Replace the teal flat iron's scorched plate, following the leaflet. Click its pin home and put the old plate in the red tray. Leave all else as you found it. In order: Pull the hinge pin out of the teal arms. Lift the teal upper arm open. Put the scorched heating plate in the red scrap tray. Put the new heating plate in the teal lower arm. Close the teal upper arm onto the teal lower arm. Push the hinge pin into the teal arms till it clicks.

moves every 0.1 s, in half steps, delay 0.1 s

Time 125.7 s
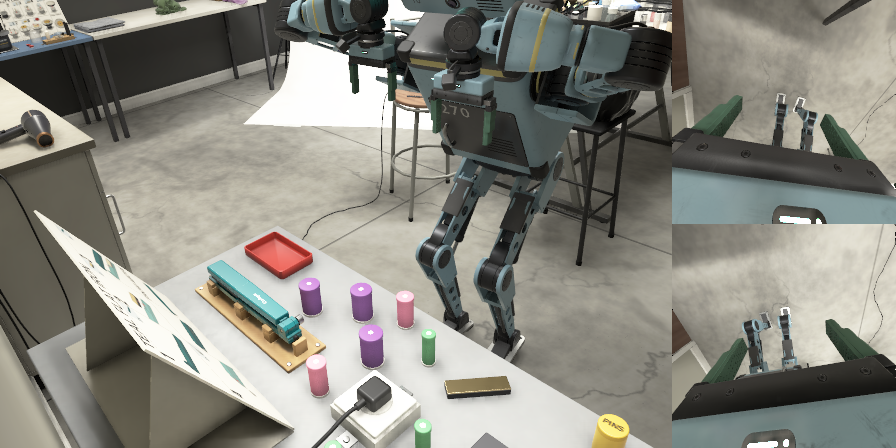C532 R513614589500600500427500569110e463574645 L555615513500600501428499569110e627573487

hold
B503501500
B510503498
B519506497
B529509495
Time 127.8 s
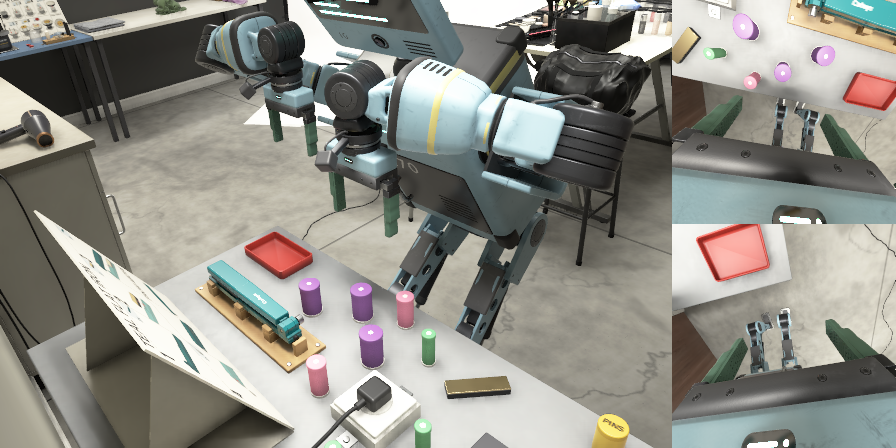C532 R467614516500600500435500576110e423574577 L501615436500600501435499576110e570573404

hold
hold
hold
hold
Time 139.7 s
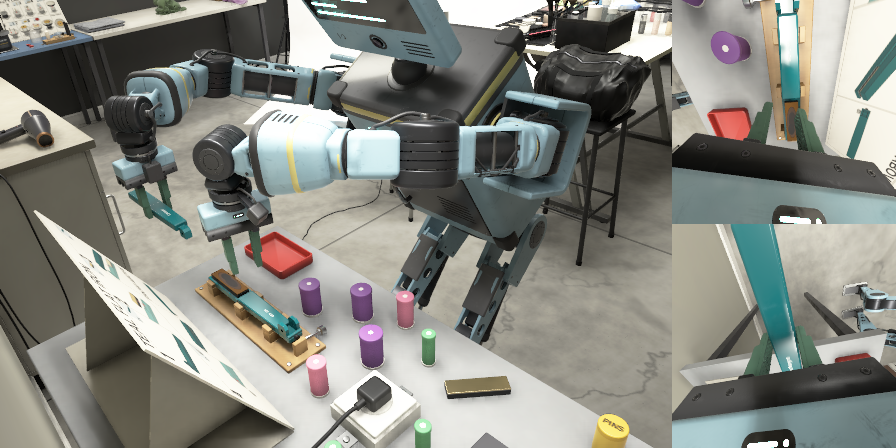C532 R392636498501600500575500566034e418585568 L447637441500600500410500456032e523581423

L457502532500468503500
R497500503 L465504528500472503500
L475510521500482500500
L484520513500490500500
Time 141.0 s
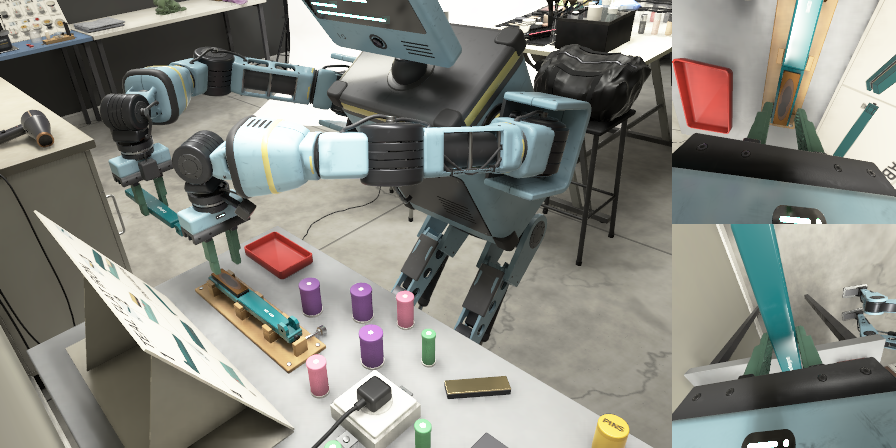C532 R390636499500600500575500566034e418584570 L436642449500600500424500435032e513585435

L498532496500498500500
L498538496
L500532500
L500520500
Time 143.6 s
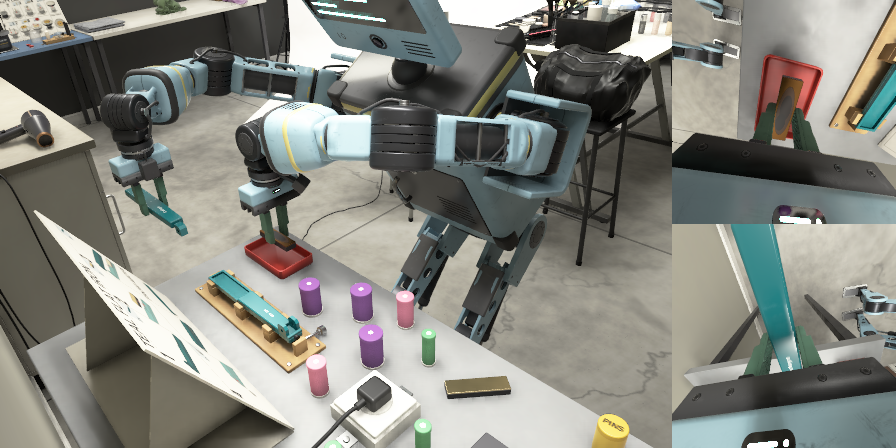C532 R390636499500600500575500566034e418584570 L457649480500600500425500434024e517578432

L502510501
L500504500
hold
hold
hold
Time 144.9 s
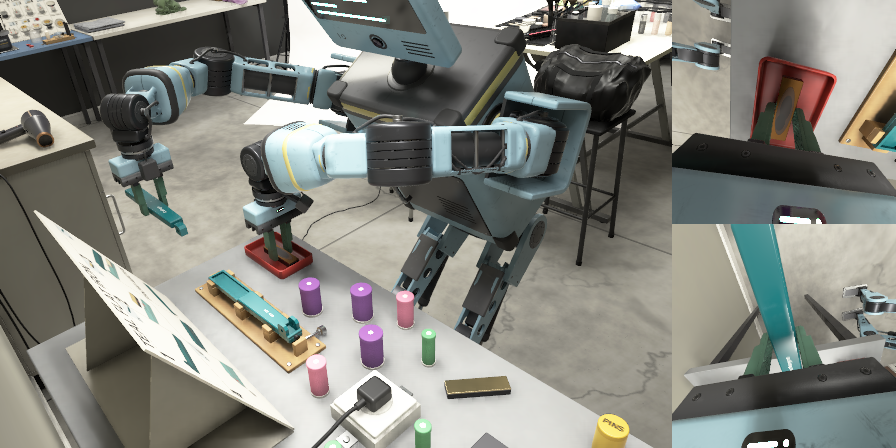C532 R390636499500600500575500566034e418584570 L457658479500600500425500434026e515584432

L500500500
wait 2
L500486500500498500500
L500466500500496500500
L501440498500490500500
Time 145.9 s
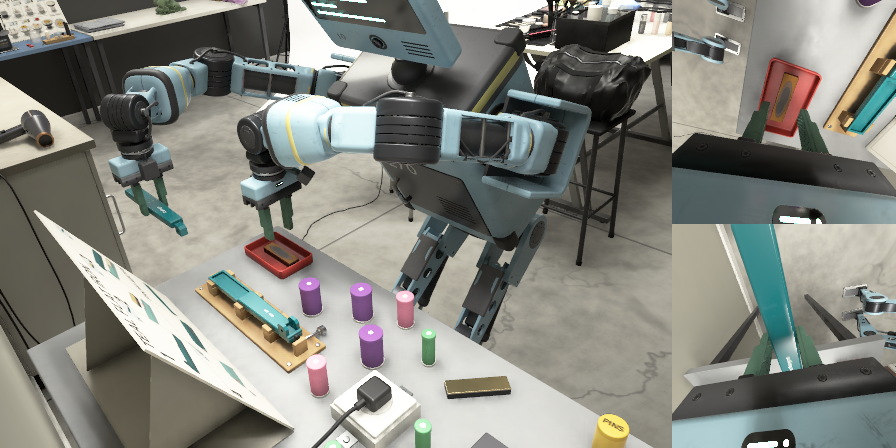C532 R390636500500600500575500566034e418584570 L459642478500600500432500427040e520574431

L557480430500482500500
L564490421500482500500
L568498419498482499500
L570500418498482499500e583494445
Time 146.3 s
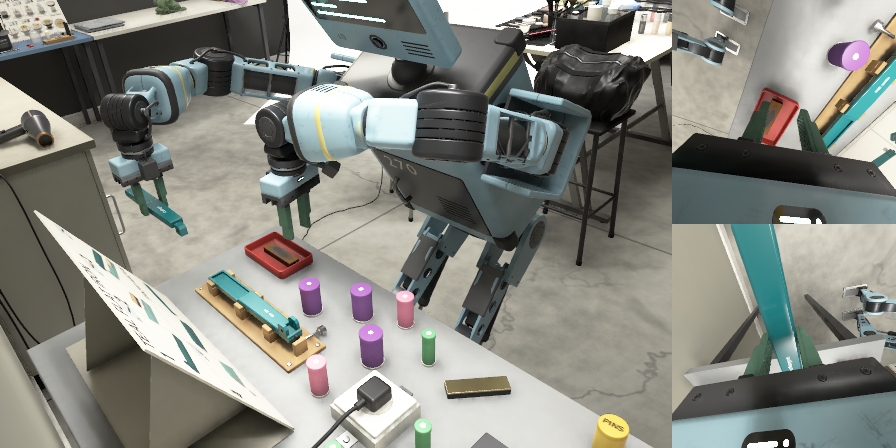C532 R390636499500600500575500566034e418584570 L471636463499600500443500418040e534570419

L568500419501484498500e587496450
L568500419501484498500
L568500419498482499500
L568500419498482499500
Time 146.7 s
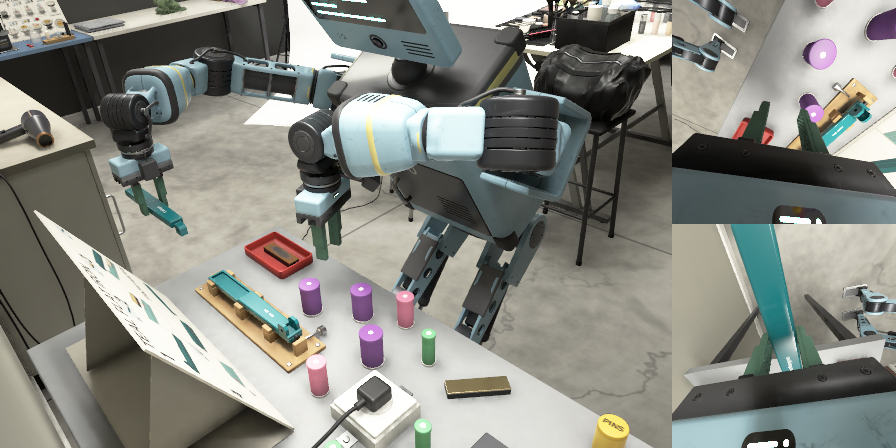C532 R390636499500600500575500566034e418584570 L486636445499600500454500411040e553570407

L568500419501484498500
L570500418501484498500e592538468
L570500418498482499500
L570502418498482499500
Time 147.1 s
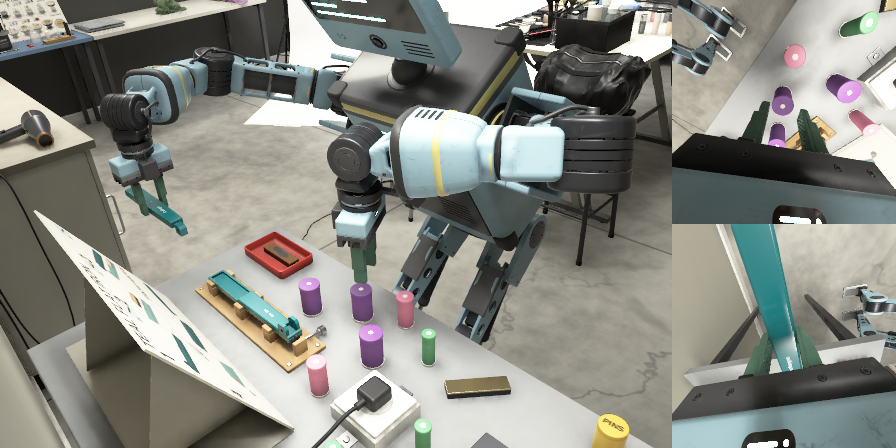C532 R390636499500600500575500566034e418584570 L500636430500600501465501406040e574576400

L568500419500482500500
L568500419500482500500e583544495
L568500419498482499500e574542500
L568500419500482497500e569532506
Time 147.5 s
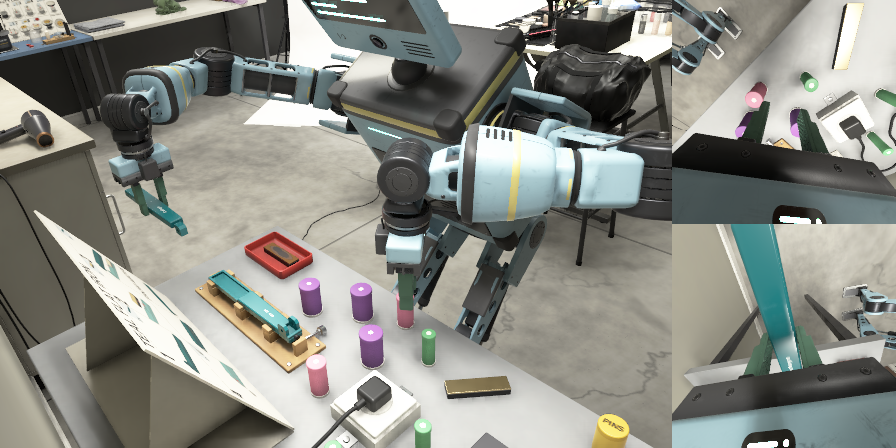C532 R390636499500600500575500566034e418584570 L515636412499600500478500402040e594584398

L566500422500484500500e565526510
L558508431500484500500e556524511
L548516444498486499503
L531530463498488499500
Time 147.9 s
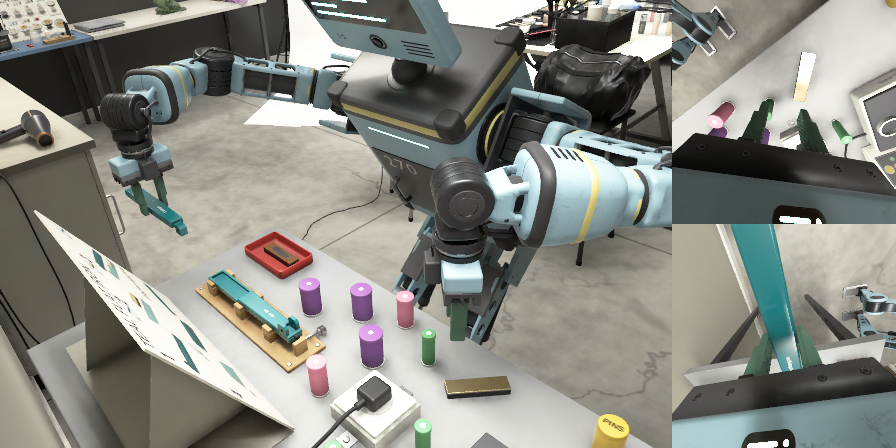C532 R390636499500600500575500566034e418584570 L530636394499600500491500400040e608591400

R500500500 L518540479500488500500
L508536491500492500500
L503522497498496499500
L499510502
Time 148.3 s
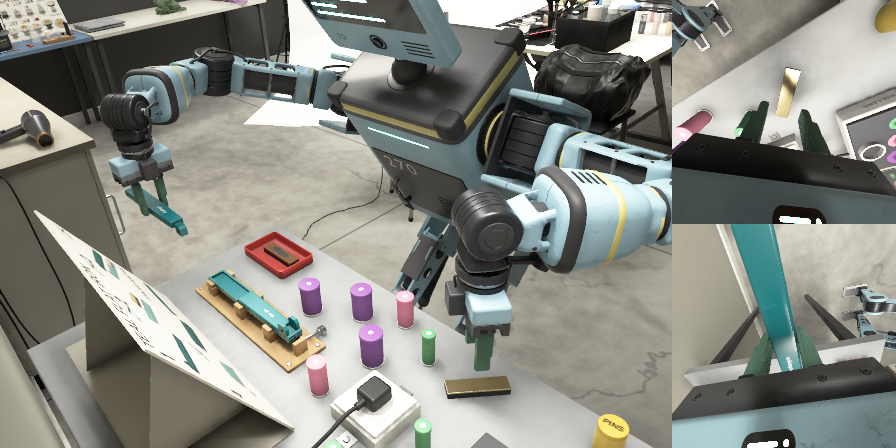C532 R390636499500600500575500566034e418584570 L537643387500600501501501400043e612595400

L499504502
hold
hold
hold
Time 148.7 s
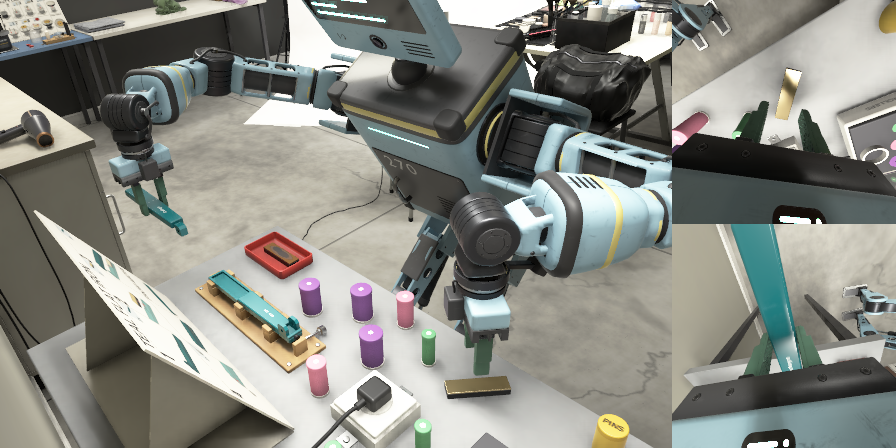C532 R390636499500600500575500566034e418584570 L536645387500600500502500400043e612595400

L501510498500500500492
L502522494
L502534494
L504542495
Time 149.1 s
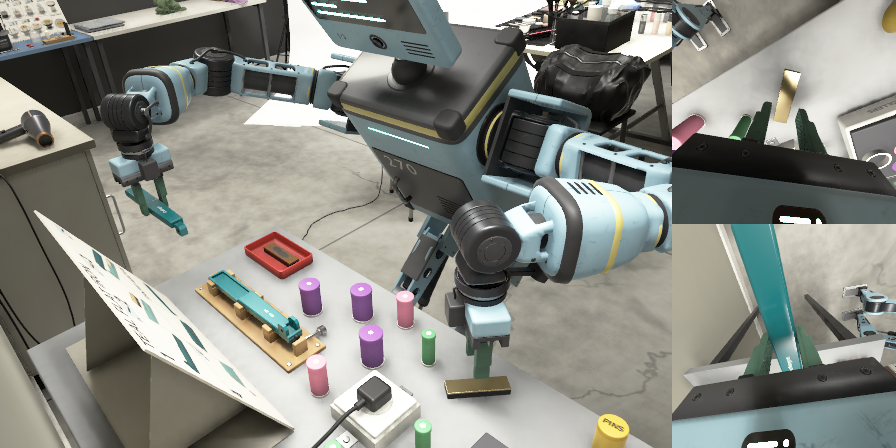C532 R390636499500600500575500566034e418584570 L537648386500600500502500400035e612596400

L503544497500498500500
L501542498
L500532500
L500520500
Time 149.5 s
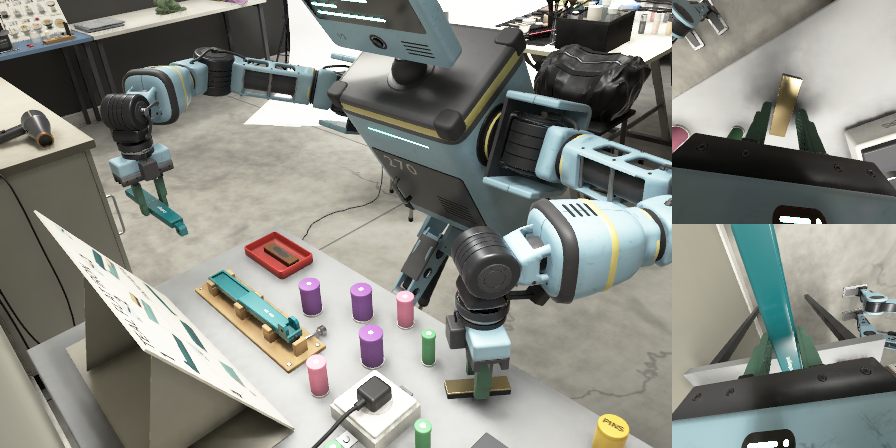C532 R390636499500600500575500566034e418584570 L537657386500600500503500400035e613599400

L500508500
L500502500
hold
L500500500500500500465
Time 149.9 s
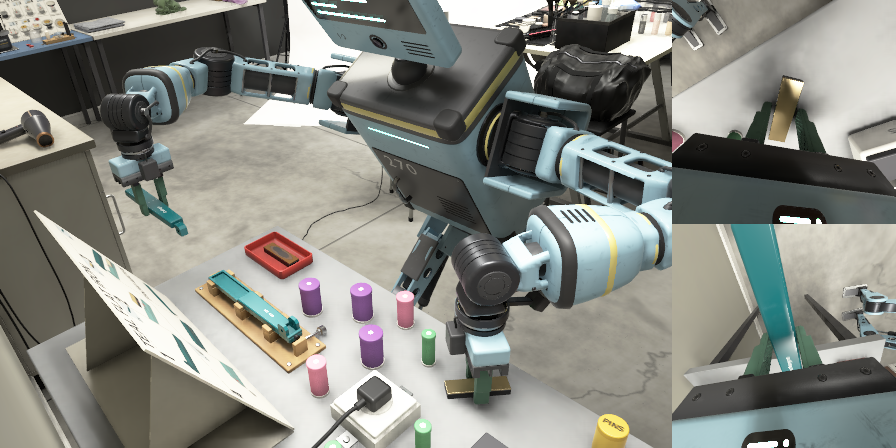C532 R390636499500600500575500566034e418584570 L537660386500600500503500400035e613599400

hold
hold
hold
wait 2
L500486500500504500500
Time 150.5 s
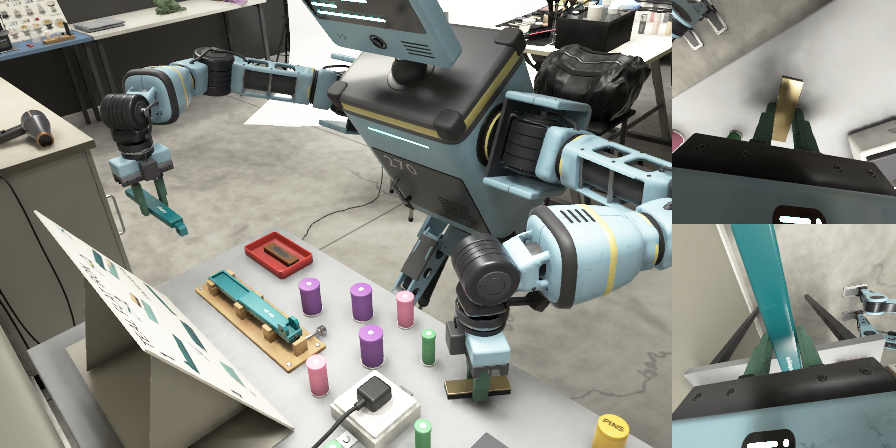C532 R390636499500600500575500566034e418584570 L537660386500600500503500400024e613599400

L500468500500506500500e503488503
L499440502500510500500e500476503
L496420505500516500500
L482418511500518500500
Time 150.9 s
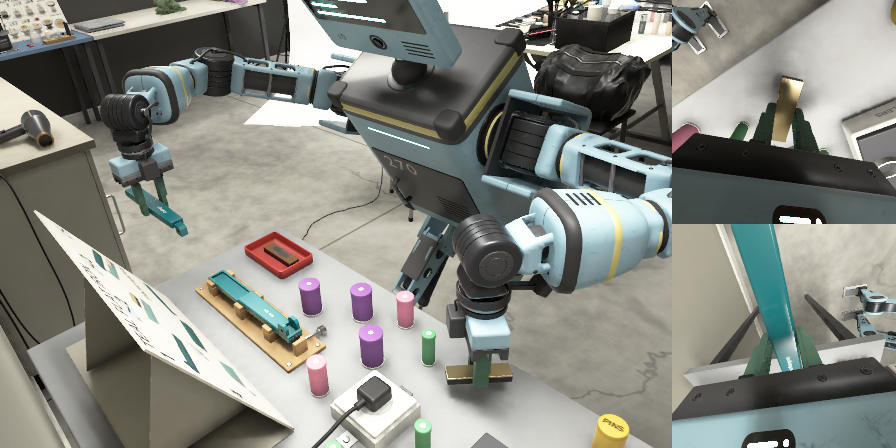C532 R390636499500600500575500566034e418584570 L537650386500600500496500400024e613597400

L468430520501518498500
L446452533501520498500
L428472544500520500500
L418488551500518500500
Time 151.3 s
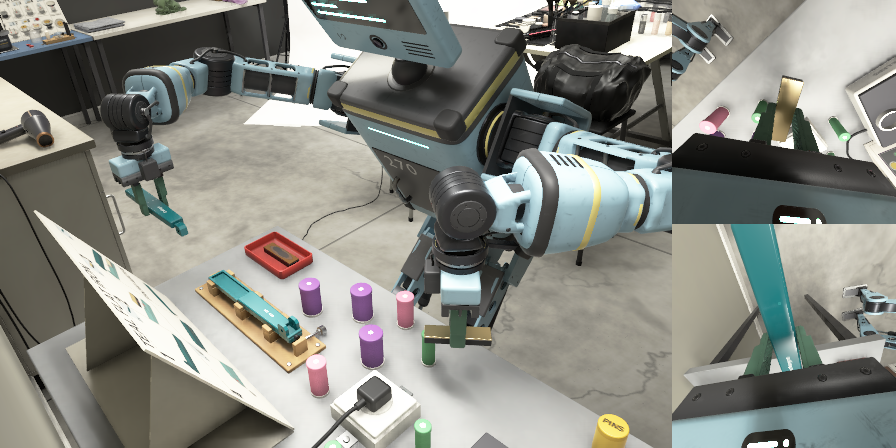C532 R390636499500600500575500566034e418584570 L530638390500600500483500401024e606591399

L414498555500518500500e416472491
L410500557499518502500e413468497
L410500557500520503500
L411500556502520501500
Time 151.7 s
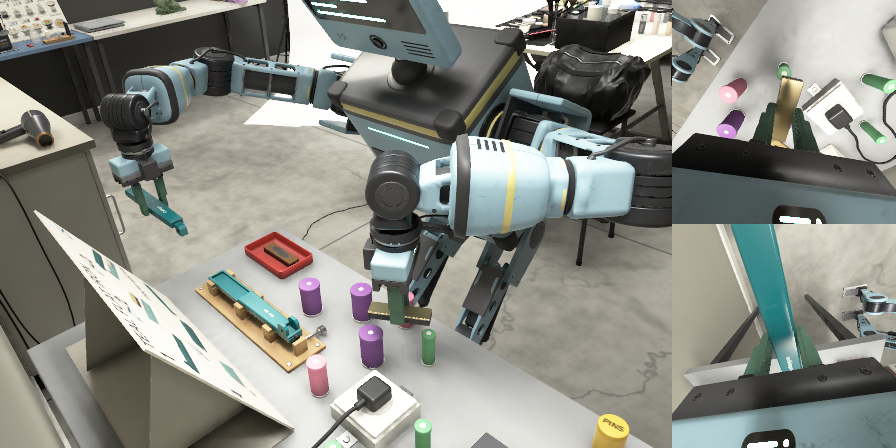C532 R390636499500600500575500566034e418584570 L508636403500600500468500405024e588584397

L411500556500518500500
L411498556500518500500
L411500556502518501500e407488523
L411500556500518503500e409486530
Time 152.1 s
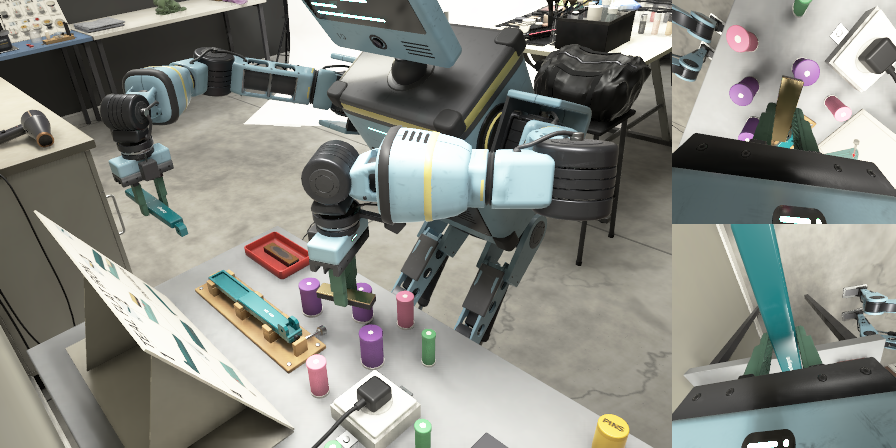C532 R390636499500600500575500566034e418584570 L491636414501600500456500410024e566581399

L411500556499518502500
L411500556500518500500
L411500556500520500500
L411500556499520502500
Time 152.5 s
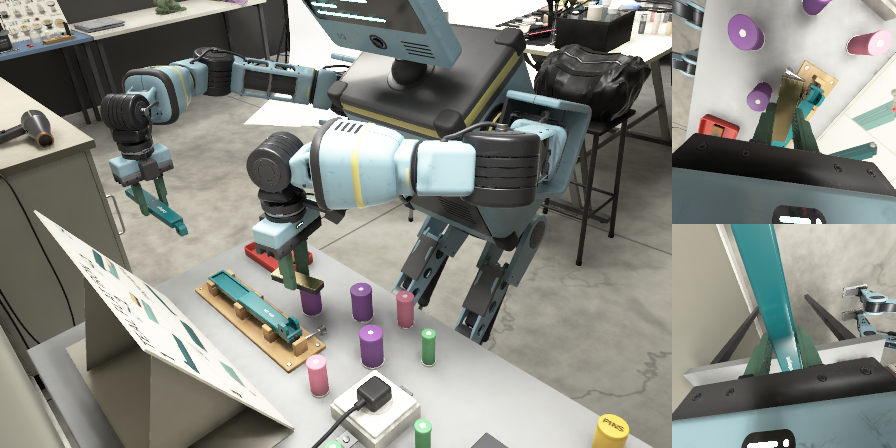C532 R390636499500600500575500566034e418584570 L469636428501600500442501418024e545580407

L411498556499518502500
L414498555502518501500
L414500555502518501500
L424510546499518502500
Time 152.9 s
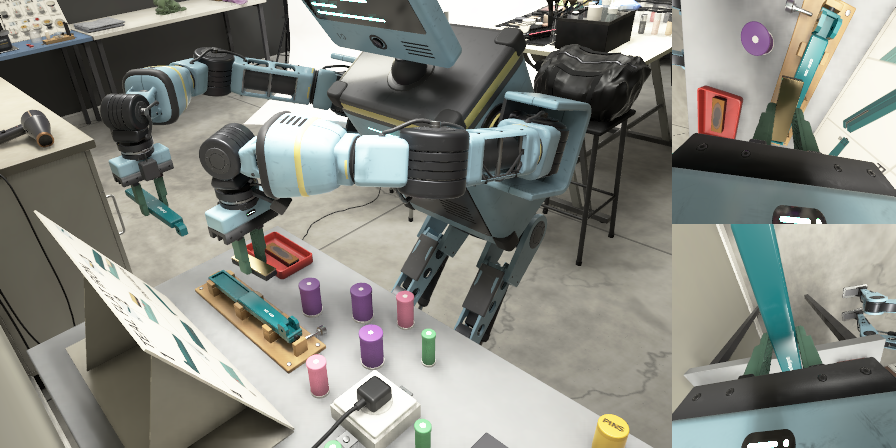C532 R390636499500600500575500566034e418584570 L449636440501600501431501427024e526582420

L439522538499516502500
L459534523
L477542512
L489534504
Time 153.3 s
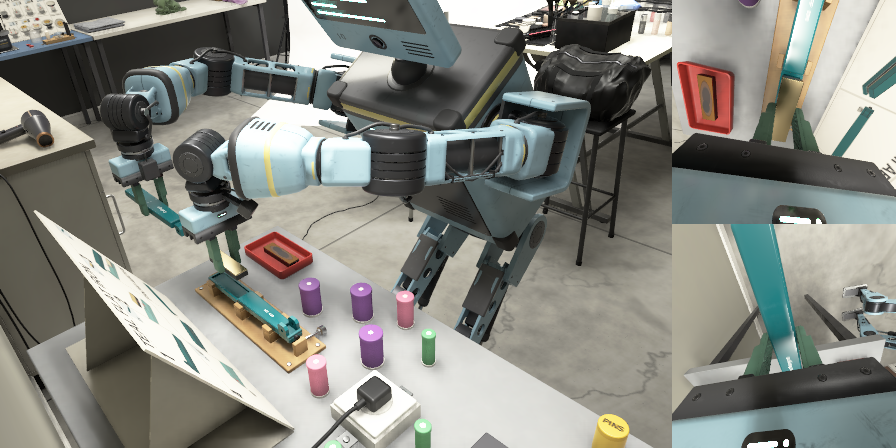C532 R390636499500600500575500566034e418584570 L437642448501600500425501434024e513587433

L497522500
L501510498
hold
L500500500
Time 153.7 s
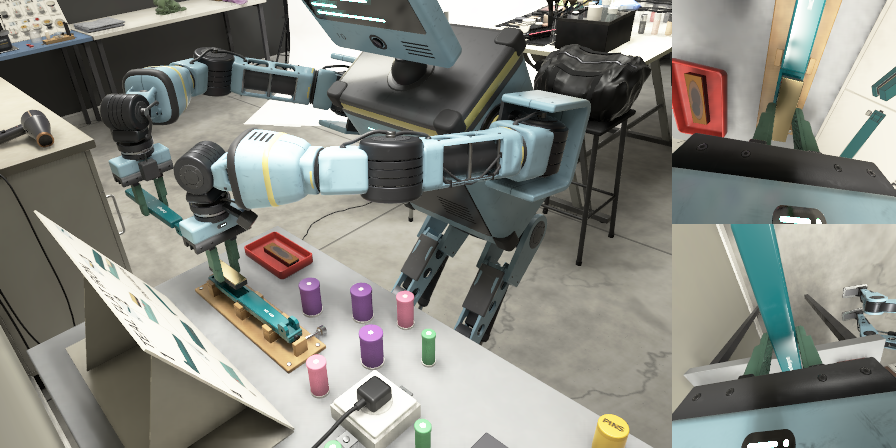C532 R390636499500600500575500566034e418584570 L436646448500600500425500434024e512590434

hold
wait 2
L500508500
L500516500
L500518500e500502500
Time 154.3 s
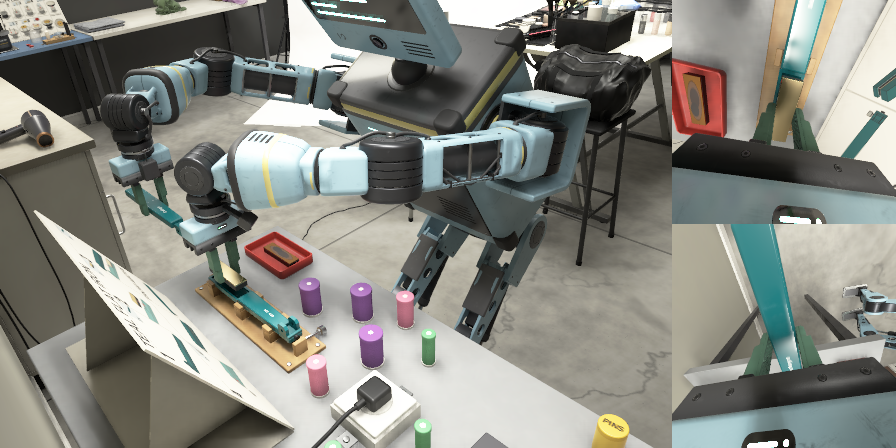C532 R390636499500600500575500566034e418584570 L436647448500600500425500434024e512591434

L500516500
L499512502
L500510500
L500506500
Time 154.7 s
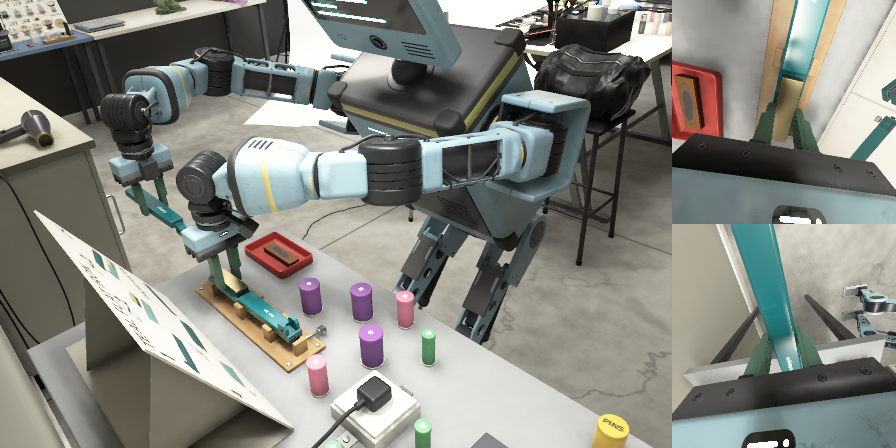C532 R390636499500600500575500566034e418584570 L436651448500600500425500434024e512592434

hold
hold
L500500500500500500510
L500500500500500500509
hold
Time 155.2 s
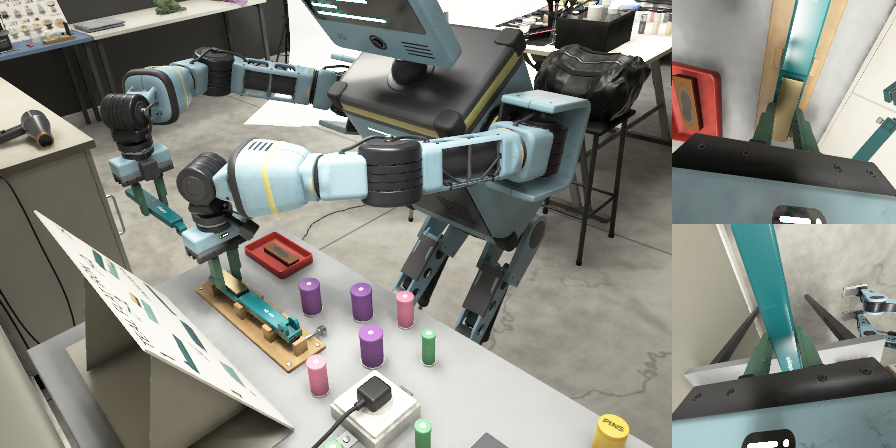C532 R390636499500600500575500566034e418584570 L436651448500600500425500434024e512592434

hold
L500498500500502500500
L500490500500506500500
L500478500500512500500
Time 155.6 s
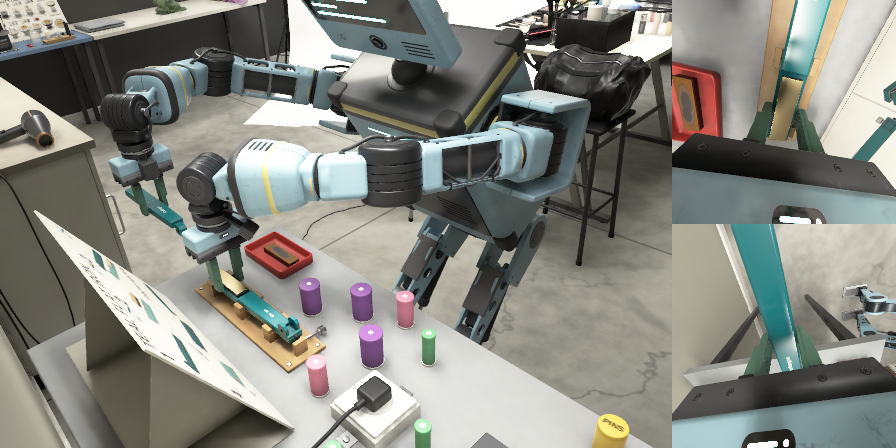C532 R390636499500600500575500566034e418584570 L436651448500600500425500434033e512592434

L503460500500520500500
L507448495500528500496
L517452486500534500500
R503500497 L528462479500538500500
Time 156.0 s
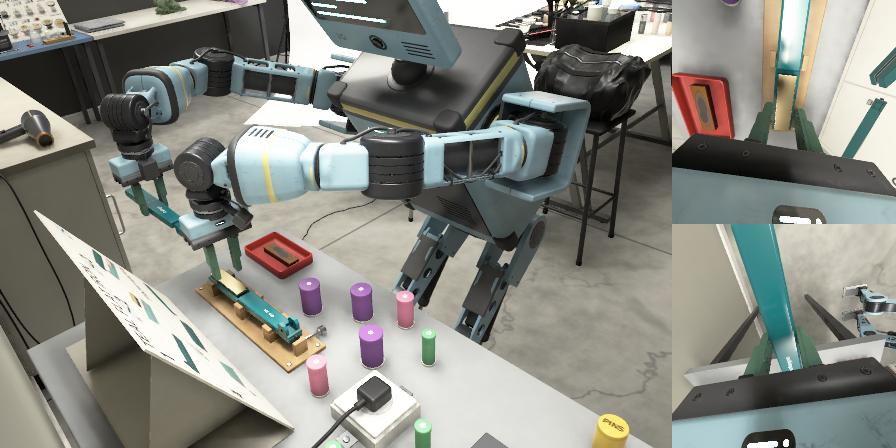C532 R390636499500600500575500566034e418584570 L437645448500600500418500443030e513588434

R510500488499500502500 L541478467500538500500
R522498474 L549490460501536498500
R543498452497500503500 L556496456501536498500
R561500431495500506500 L560500454500536500500
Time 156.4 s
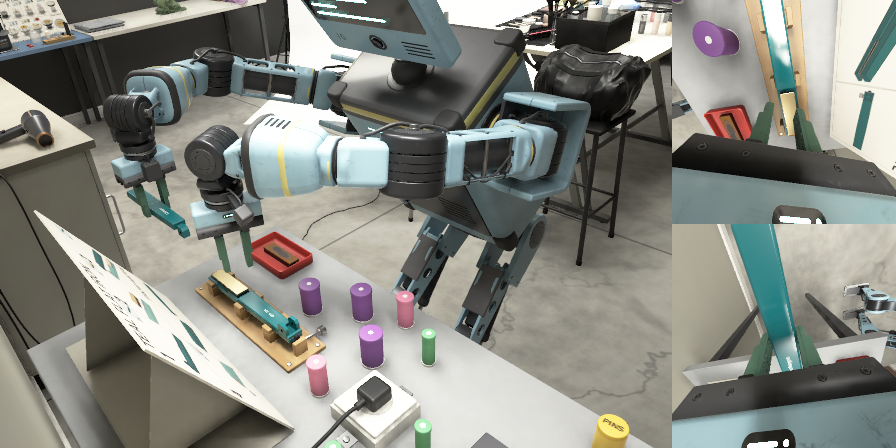C532 R391636498500600499575501566034e419584568 L444638442500600500405499469029e521585424

R570500420495500506500 L560500454500538500500
R573498417495500506500e514482444 L559500455501538498500
R574500419495500506500 L559500455500536497500
R575498417493500505500 L559500455500536497500e558498463
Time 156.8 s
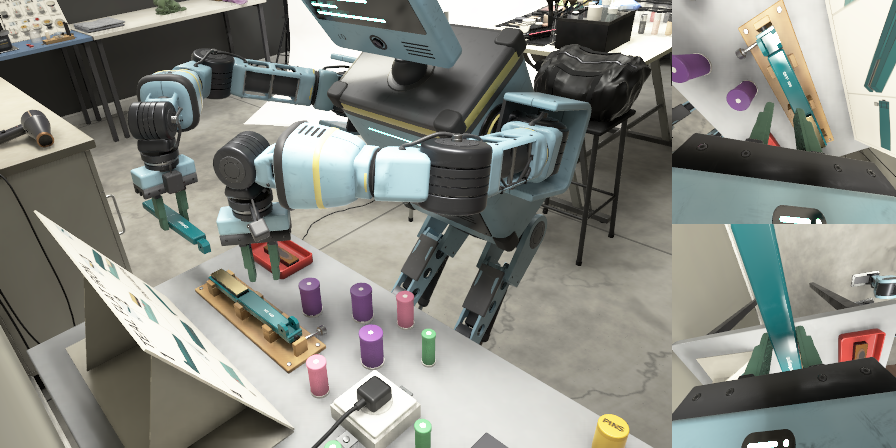C532 R407636480495600496575507566034e420582558 L458637431499600500400499501029e534585412

R575498417492500506500 L557500454501536498500e558498465
R573498417494500508500 L557500454500536500500
R574498416495498506500 L560500454500536500500
R574502419495500506500 L560500454501536498500
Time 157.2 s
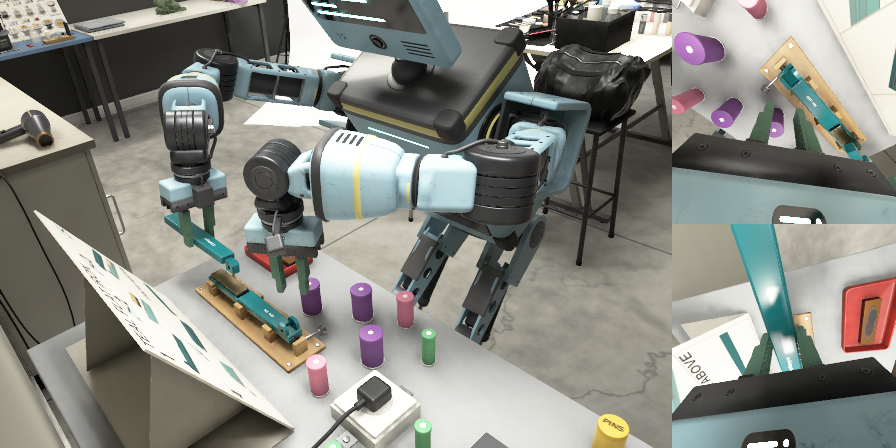C532 R423635462490599491575514565034e426579542 L471637421500600500404500529029e547585404

R573502420492500506500 L557500454501536498500
R569506422493500505500 L557500457500538500500
R557516436e543502440 L557500457498538499500
R543524452499500502500e536506452 L556500456500534497500
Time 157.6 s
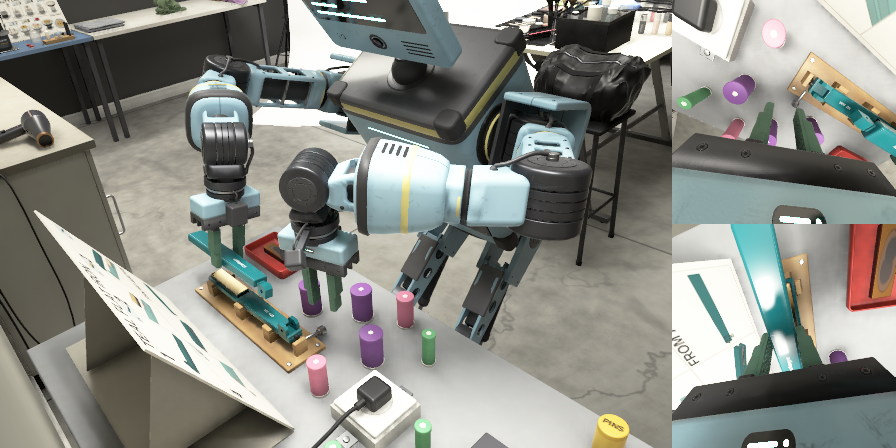C532 R439636444485598487574519565034e435580526 L484637411499600500416499555029e561588399

R527522471e520512470 L548500462501530498500
R514514486 L537500471500524500500
R505506494 L525500482500516500500
L515500489500510500500
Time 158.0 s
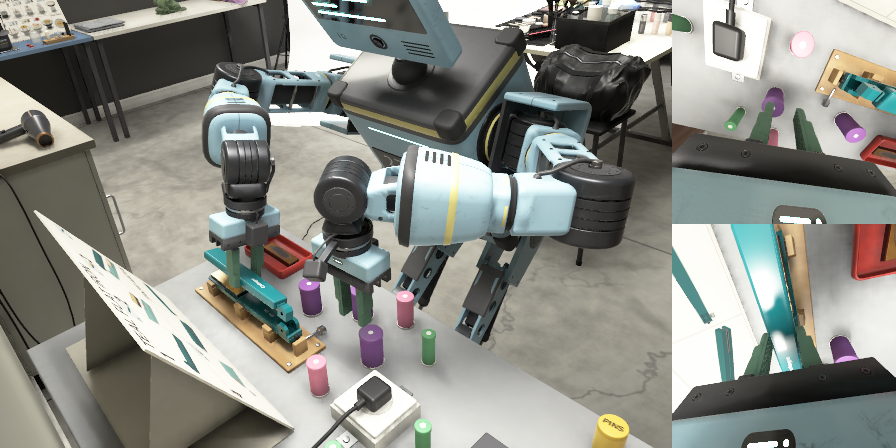C532 R445640437485598487574520565034e440582518 L494637403500600500430500571029e572590396

R500500500 L507500495
hold
L501500498
R500500500
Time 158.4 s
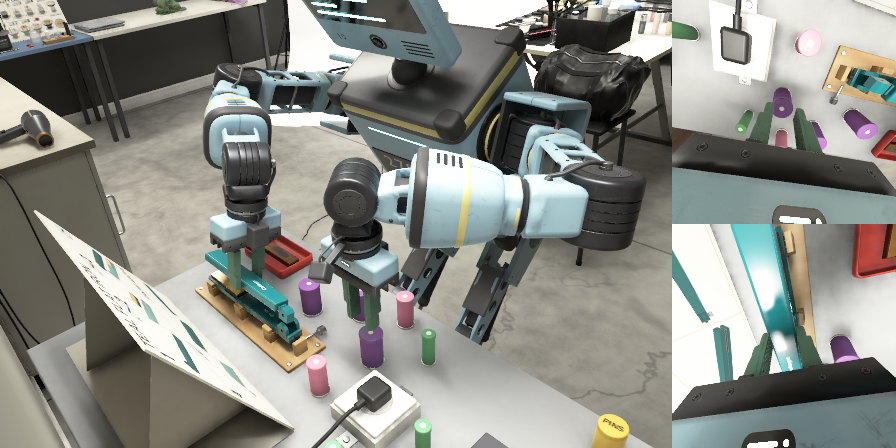C532 R446641436485598487574520565034e440582518 L497637401500600500434500576029e574590396

R500500500 L500500500
hold
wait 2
R500504500
R500508500
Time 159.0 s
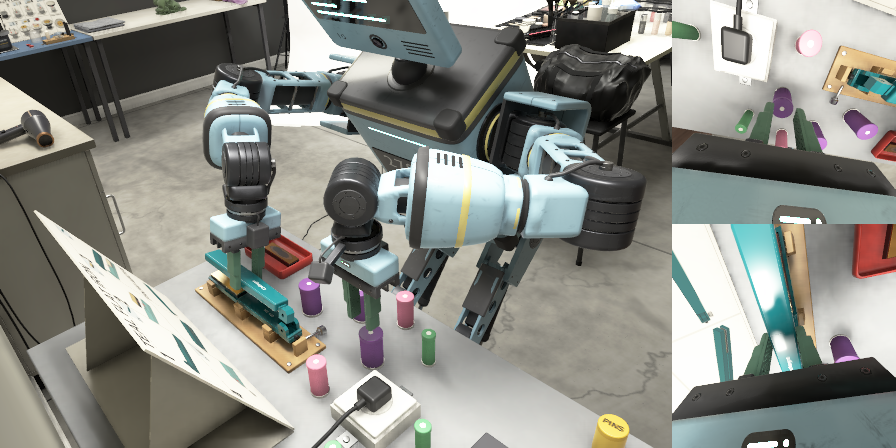C532 R446641436485598487574520565034e440582518 L497637401500600500434500575029e574590396

R500508500
R500504500
R503502503
R505502504
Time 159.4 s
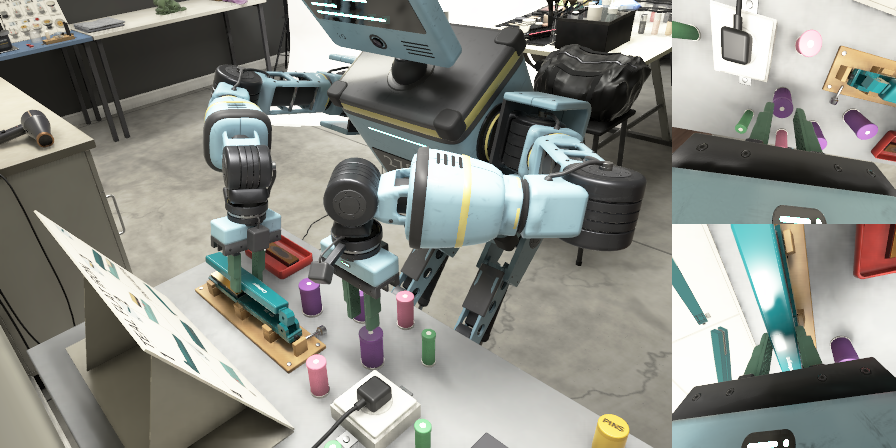C532 R446642436485598487574520565034e440583518 L497637401500600500434500575029e574590396

R503500503503498497500
R502500501506498492500
R500504500510500488500
R500506500513500485500
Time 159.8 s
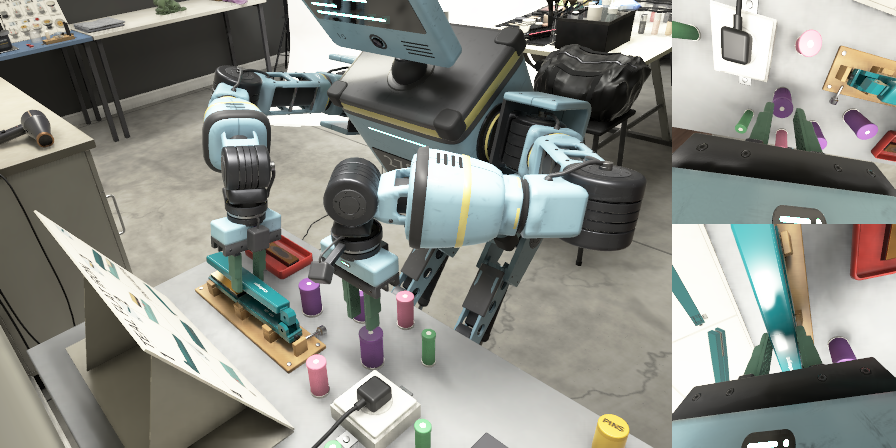C532 R446643437487599489574517565034e440583518 L497637401500600500434500575029e574590396

R498508499514498483500
R498512499514498486500
R500514500509500492500
R500514500
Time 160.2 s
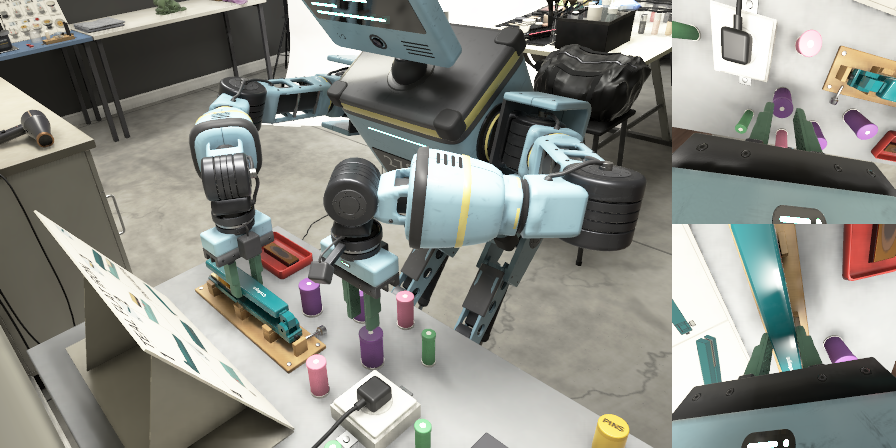C532 R446645436499600499575501566034e443588513 L497637401500600500434500575029e574590396

R500512500
R500508500
R500506500
hold
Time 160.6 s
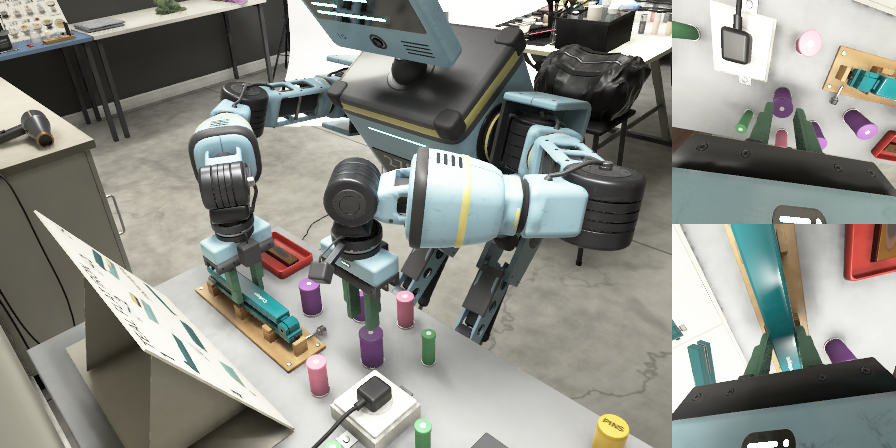C532 R446647436500600500575500566034e444590512 L497637401500600500434500575029e574590396

hold
R500502500500500500522
hold
hold
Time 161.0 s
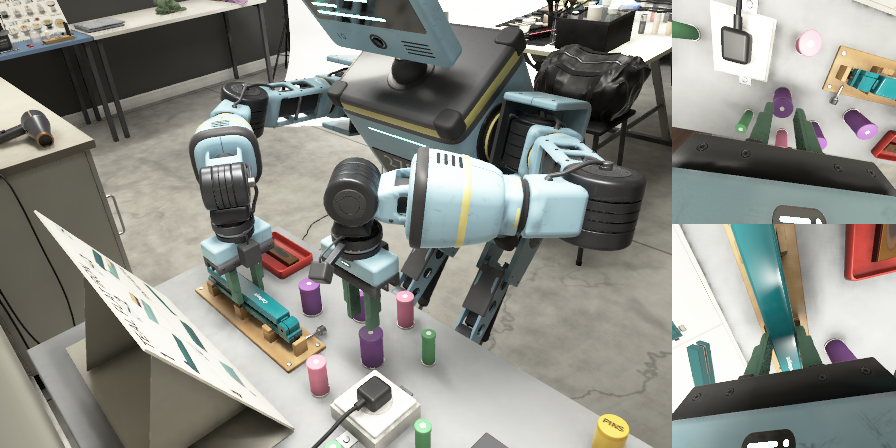C532 R446648436500600500575500566034e444590512 L497637401500600500434500575029e574590396

hold
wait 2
R500492500 L495500506
R500478500 L486502517
R496458505500500500540 L472504536e468488507
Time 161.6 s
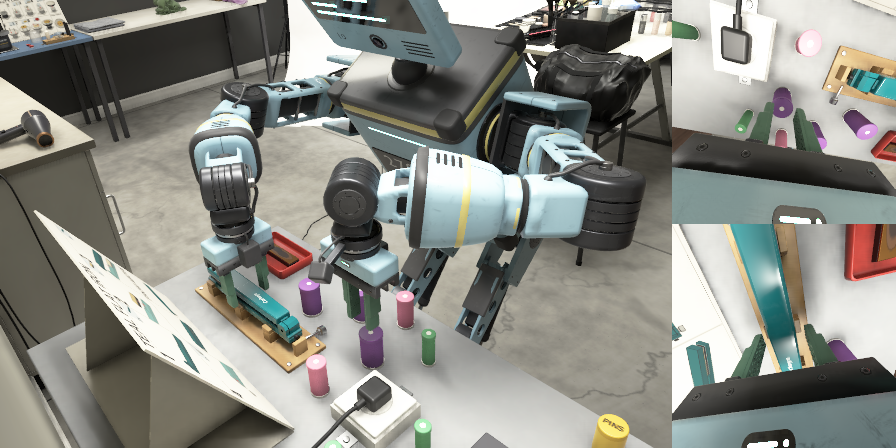C532 R446647436500600500575500566056e444590512 L497637402500600500434500575029e574590396

R492444512500500500540 L452506559
R484446531500500500540 L443506570
R470460554500500500538 L445508568
R461476574e448472574 L455512556
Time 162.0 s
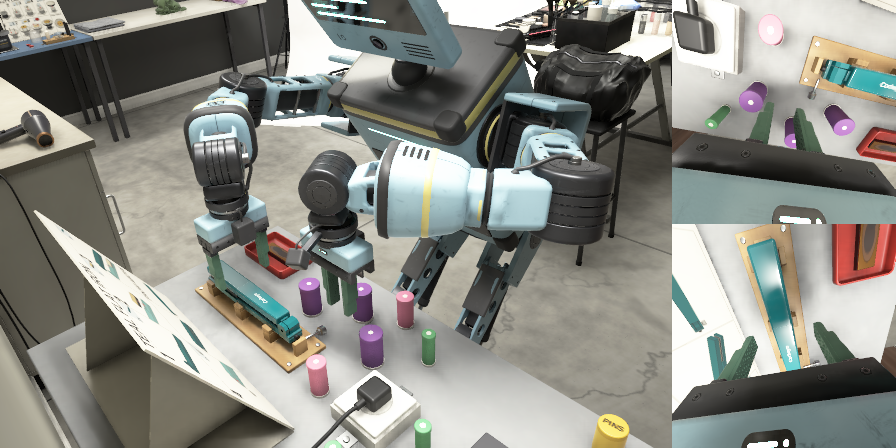C532 R445638438500600500575500566080e442584516 L489638411500600500434500575029e563588398

R455484587 L471520538
R451486595 L485524521
R450488596 L494524508
R453486589 L499516502500502500500
